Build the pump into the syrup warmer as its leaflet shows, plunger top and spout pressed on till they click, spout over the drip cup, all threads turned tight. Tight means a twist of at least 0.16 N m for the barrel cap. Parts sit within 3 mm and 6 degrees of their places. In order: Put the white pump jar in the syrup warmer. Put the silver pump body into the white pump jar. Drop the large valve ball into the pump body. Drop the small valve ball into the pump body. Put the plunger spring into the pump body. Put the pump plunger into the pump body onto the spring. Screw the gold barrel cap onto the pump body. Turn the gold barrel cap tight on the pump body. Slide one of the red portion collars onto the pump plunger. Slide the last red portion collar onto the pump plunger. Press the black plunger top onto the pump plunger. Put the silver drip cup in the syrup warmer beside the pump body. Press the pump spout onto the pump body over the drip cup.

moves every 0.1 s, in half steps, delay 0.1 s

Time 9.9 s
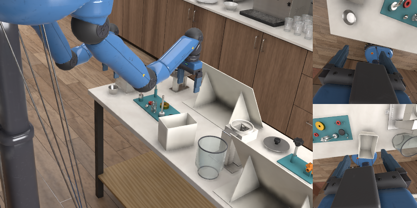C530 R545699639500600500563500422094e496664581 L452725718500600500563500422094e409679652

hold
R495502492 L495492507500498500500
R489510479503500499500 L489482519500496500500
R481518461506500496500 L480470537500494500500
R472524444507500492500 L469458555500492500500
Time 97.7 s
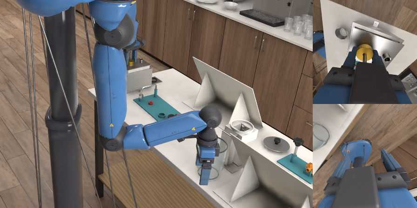C530 R551723520500600500502500400094e474686518 L475729765500600500579500561048e473664686

L500502500500606500500
L500502500500604500500
L500502500498604499500
L500502500498604499500
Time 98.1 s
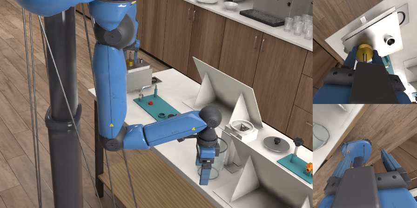C530 R551723520500600500502500400094e474686518 L475729765499600500599501485048e473664686

L500502500500604500500
L500500500501604498500
L500500500498604499500
L500500500498604499500
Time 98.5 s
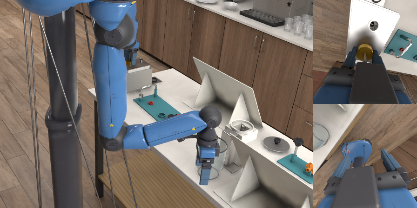C530 R551723520500600500502500400094e474686518 L475729765500600500557500418048e473664685

L500500500498606499500
L500500500498604499500
L500500500498604499500
L500500500498604499500
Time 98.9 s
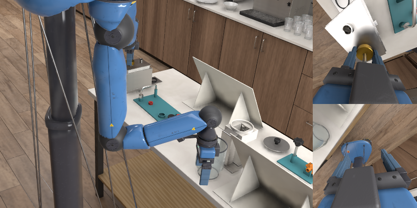C530 R551723520500600500502500400094e474686518 L475729765499600500480500402048e473664685

L500500500498604499500
L500500500498604499500
L500500500498604499500
L500500500499580502500
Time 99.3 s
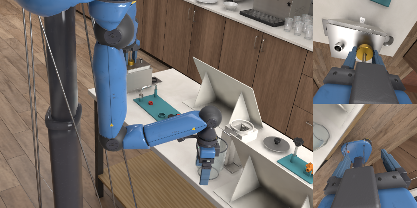C530 R551723520500600500502500400094e474686518 L475729765500600500416500447048e473664685

L500500500499538502500
hold
hold
L500500500500500500512
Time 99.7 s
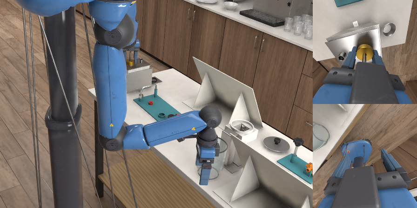C530 R551723520500600500502500400094e474686518 L475729765500600500402500481048e473664686

hold
hold
hold
hold
hold
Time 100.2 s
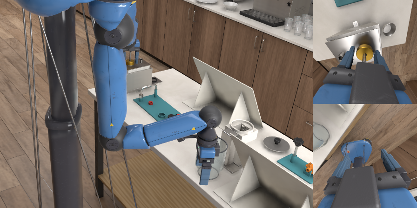C530 R551723520500600500502500400094e474686518 L475729765500600500402500481060e473664686

L500498500499492502500
L500498500499456502500
L500500500500416500500
L498500499500400500500
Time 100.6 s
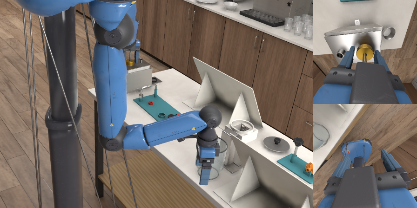C530 R551723520500600500502500400094e474686518 L475729765500600500409499458060e473664686

L498500499500398500500
L500498500500398500500
L500498500500396500500
L500500500500396500500
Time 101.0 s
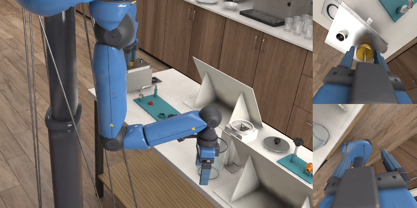C530 R551723520500600500502500400094e474686518 L475729765500600499467499406060e473664686

L500500500500398500500
L500500500500398500500
L500500500500396500500
L500500500499396502500
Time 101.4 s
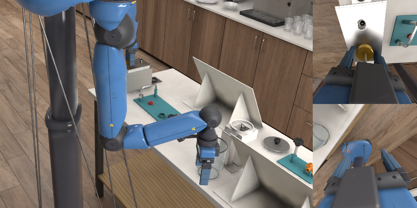C530 R551723520500600500502500400094e474686518 L475729765500600500544500410060e473664686

L500498500499398502500
L500498500500398500500
L501500498500396500500
L501500498500398500500
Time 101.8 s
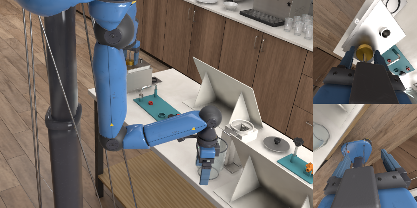C530 R551723520500600500502500400094e474686518 L475729765500600499595500469060e473664686

L500500500500398500500
L498500499500396500500
L500498500502396501500
L500498500500398500500
